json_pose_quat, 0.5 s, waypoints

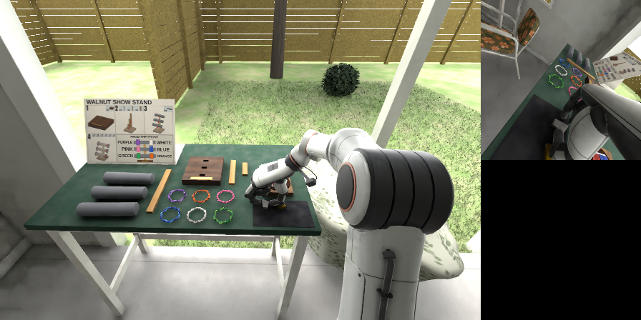R 606 94 5, 0 1 -100, 7 100 1, 14, tips 24 41 155, 25 92 157, 9 61 105, -14 57 93, -30 55 84. Base. Camera 30 160 618, 81 4 -58, 5 -100 0
{"arm": {"position": [0.606, 0.094, 0.005], "rotation": [0.002, 0.037, 0.999, 0.004], "gripper": 0.014, "thumb": [0.024, 0.041, 0.155], "index": [0.025, 0.092, 0.157], "middle": [0.009, 0.061, 0.105], "ring": [-0.014, 0.057, 0.093], "little": [-0.030, 0.055, 0.084]}, "base": [0.000, 0.000, 0.000]}

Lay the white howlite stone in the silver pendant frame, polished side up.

{"arm": {"position": [0.605, 0.094, 0.005], "rotation": [-0.001, 0.032, 0.999, -0.001], "gripper": 0.005, "thumb": [0.024, 0.046, 0.155], "index": [0.026, 0.084, 0.157], "middle": [0.009, 0.061, 0.106], "ring": [-0.014, 0.057, 0.092], "little": [-0.030, 0.056, 0.084]}, "base": [0.001, 0.000, 0.000]}
